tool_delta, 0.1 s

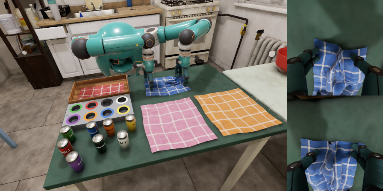R 2 459 699, -1 100 0, -18 0 98, 80, tips 0 -49 146, 12 48 147, -12 48 147. L 187 458 723, 0 100 2, 17 2 -99, 80, tips 0 49 145, 12 -48 147, -12 -48 147. Base. Camera 480, -4 61 79, 100 6 0

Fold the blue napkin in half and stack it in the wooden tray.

R500499497503500500499t500500500i500501500m500500500 L500501497497500499501t500501500i500500500m500500500 B500500500
